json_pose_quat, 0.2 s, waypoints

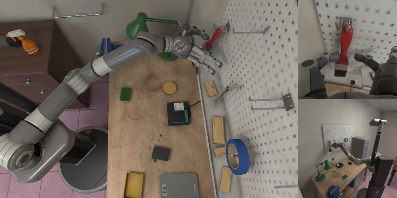R 366 859 554, 61 76 -23, 79 -62 5, 40, tips 0 -33 158, 30 125 157, 0 30 160, -30 121 160. Camera 537 329 1281, -25 23 -94, 74 67 -4
{"arm": {"position": [0.366, 0.859, 0.554], "rotation": [0.255, -0.699, -0.355, -0.566], "gripper": 0.040, "thumb": [0.000, -0.033, 0.158], "index": [0.030, 0.125, 0.157], "middle": [0.000, 0.030, 0.160], "ring": [-0.030, 0.121, 0.160]}}

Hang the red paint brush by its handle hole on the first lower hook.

{"arm": {"position": [0.351, 0.841, 0.557], "rotation": [0.234, -0.732, -0.372, -0.520], "gripper": 0.039, "thumb": [0.000, -0.032, 0.159], "ring": [-0.030, 0.125, 0.156]}}
